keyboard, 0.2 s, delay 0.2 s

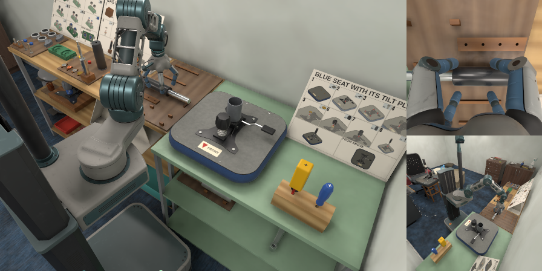R -184 858 1167, 0 100 -1, -18 1 98, 96, tips 0 -58 157, 57 0 157, 0 58 158, -58 0 158. Base. Camera 921, 2 72 69, 100 -2 0

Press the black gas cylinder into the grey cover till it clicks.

> f3
